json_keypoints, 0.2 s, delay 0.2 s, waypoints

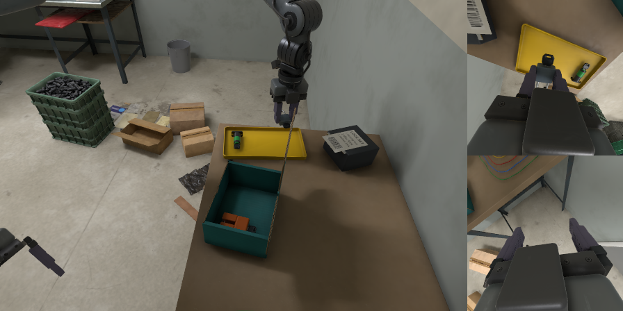R 327 -234 117, 71 3 -71, 1 -100 -3, 94. L 472 480 132, 0 0 -100, -74 -67 -1, 35. Base. Camera 729 -185 651, -39 59 -70, 83 56 1
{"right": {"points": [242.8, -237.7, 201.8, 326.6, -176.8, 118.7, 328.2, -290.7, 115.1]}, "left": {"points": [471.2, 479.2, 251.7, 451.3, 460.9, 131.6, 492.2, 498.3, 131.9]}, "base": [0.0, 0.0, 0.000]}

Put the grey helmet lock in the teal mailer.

{"right": {"points": [243.1, -237.4, 202.6, 327.0, -177.0, 119.2, 328.4, -290.9, 116.0]}, "left": {"points": [447.1, 426.7, 251.7, 441.8, 418.3, 131.7, 452.2, 435.3, 131.7]}, "base": [-0.1, 0.0, 0.000]}
